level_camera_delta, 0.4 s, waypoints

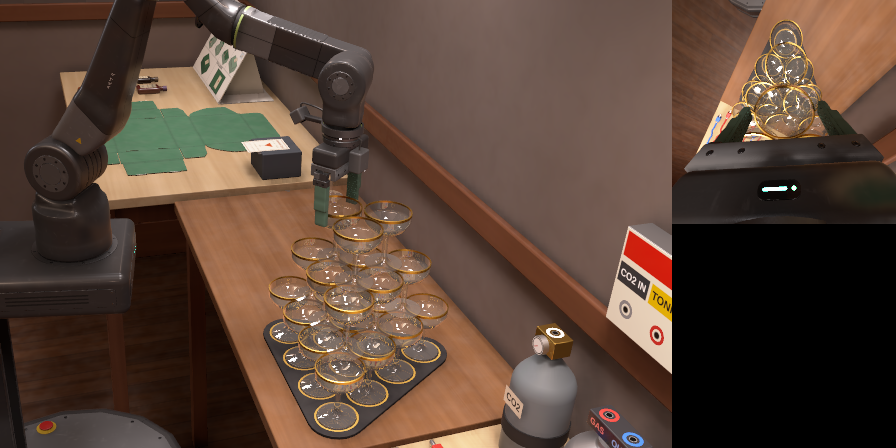R 37 599 1243, 0 100 0, 50 -1 87, 96. Base. Camera 908, 3 45 89, 100 -6 0

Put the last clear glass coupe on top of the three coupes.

R500449536499499499500 B500500500
